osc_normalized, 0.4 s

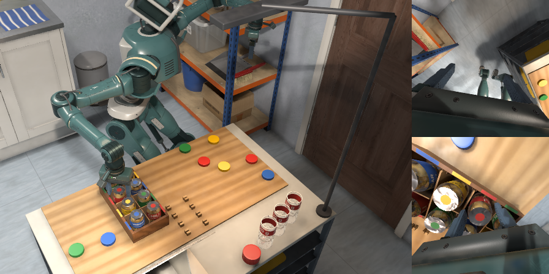R 83 -620 92, 1 0 -100, -100 -3 -1, 62. L 461 264 252, 0 0 -100, 0 -100 0, 110. Base. Camera 558 -1564 1292, -12 74 -67, 98 20 4

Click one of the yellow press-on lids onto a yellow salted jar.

[0.110, 0.094, 0.296, 0.000, 0.000, 0.041, -0.32, 0.000, 0.000, 0.000, 0.000, 0.000, 0.000, -1.00, 0.000, 0.000, 0.000]
